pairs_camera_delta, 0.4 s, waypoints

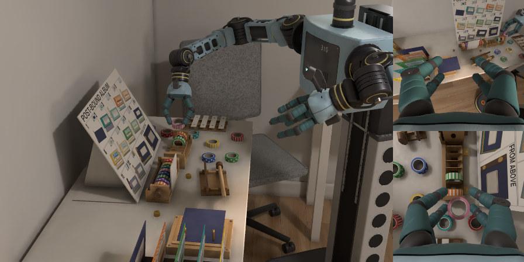R -65 -35 1820, -6 99 -8, -99 -5 12, 35, tips 19 -26 131, 19 26 131, -19 28 131, -19 -28 131. L 203 -22 1241, -78 35 51, 37 -39 84, 56, tips 19 36 131, 19 -36 131, -19 -36 131, -19 36 131. Base. Camera 814, 0 -91 -42

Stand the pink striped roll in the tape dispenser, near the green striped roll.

R: position x=+0 y=+19 z=+11 grip=+1 thumb thumb_x=+0 thumb_y=+1 thumb_z=+0 index index_x=+0 index_y=+0 index_z=+0 middle middle_x=+0 middle_y=-10 middle_z=-2 ring ring_x=+0 ring_y=+9 ring_z=-2 | L: position x=+0 y=+0 z=+0 grip=+1 thumb thumb_x=+0 thumb_y=+0 thumb_z=+0 index index_x=+0 index_y=+0 index_z=-1 middle middle_x=+0 middle_y=+0 middle_z=+0 ring ring_x=+0 ring_y=+0 ring_z=+0
